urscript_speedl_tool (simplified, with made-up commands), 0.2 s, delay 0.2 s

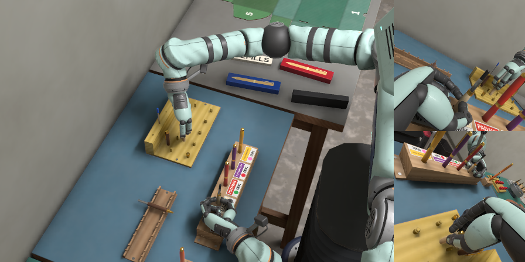R -35 1086 864, 0 100 0, 14 0 -99, 4, tips 13 31 105, 18 46 105, 3 49 105. L 47 1087 655, 7 23 97, 100 -2 -6, 0, tips 15 -29 90, 16 -47 91, 5 -37 54. Base. Camera 1999, 0 78 62, 100 0 0

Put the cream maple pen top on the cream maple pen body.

right: speedl(in_tool([0.000, 0.000, 0.000, 0.00, 0.00, 0.00]), a=5)
right: rq_move(255)
right: set_thumb([0.001, -0.007, 0.004])
right: set_index([0.004, 0.002, 0.006])
right: set_middle([0.000, 0.000, 0.000])
left: speedl(in_tool([0.000, 0.000, 0.000, 0.00, 0.00, 0.00]), a=5)
left: rq_move(255)
left: set_thumb([0.000, 0.000, 0.000])
left: set_index([0.000, 0.000, 0.000])
left: set_middle([0.000, 0.000, 0.000])
set_base([0.000, 0.000, 0.00])
